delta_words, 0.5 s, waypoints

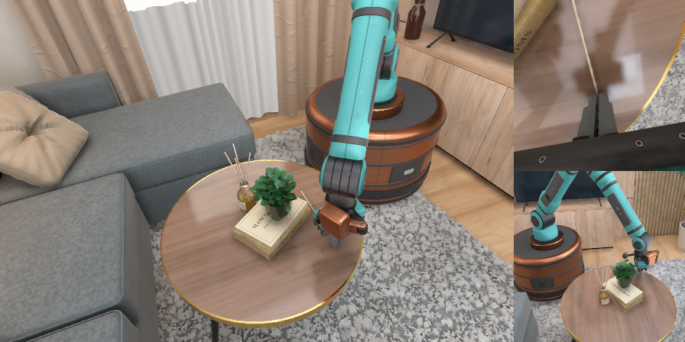R 139 659 478, 0 100 0, 95 0 32, 2. Camera 1123, -7 64 76, 99 10 0

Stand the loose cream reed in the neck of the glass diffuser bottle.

R right 1 up 24 close 2
